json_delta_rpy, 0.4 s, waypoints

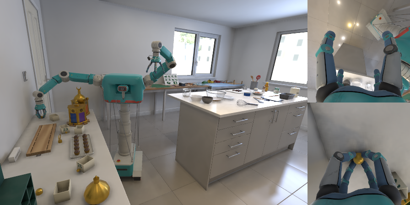R 299 -741 17, -1 0 -100, 31 95 0, 23, tips 0 -18 124, 18 0 124, 0 18 124, -18 0 124. L 377 319 483, 0 0 -100, 0 -100 0, 126, tips 0 73 123, 73 0 123, 0 -73 123, -73 0 123. Base. Camera 1714 241 577, -96 5 -27, 4 100 4

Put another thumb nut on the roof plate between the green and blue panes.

{"right": {"position": {"x": 1.1, "y": 1.9, "z": 8.5}, "rotation": {"roll": 0.0, "pitch": 0.1, "yaw": 1.8}, "grip": 0.04, "thumb": {"thumb_x": 0.0, "thumb_y": 11.2, "thumb_z": -5.1}, "index": {"index_x": -14.2, "index_y": 0.0, "index_z": -7.2}, "middle": {"middle_x": 0.0, "middle_y": -16.4, "middle_z": -8.1}, "ring": {"ring_x": 14.2, "ring_y": 0.0, "ring_z": -7.2}}, "left": {"position": {"x": 0.1, "y": -0.1, "z": 0.0}}}
